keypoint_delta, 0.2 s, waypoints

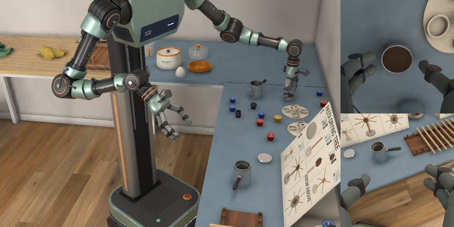R 4 764 1189, 66 64 -39, -51 0 -86, 83, tips 0 -51 145, 12 50 147, -12 50 147. L 564 950 1779, -1 100 0, -57 0 -82, 65, tips 0 42 146, 12 -40 146, -12 -40 146. Base. Camera 999, -2 51 86, 100 4 0

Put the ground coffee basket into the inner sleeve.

R500500500502500504497500497t500500500i500500500m500500500 L500515500504501506497500495t500494500i500505500m500505500 B500500500
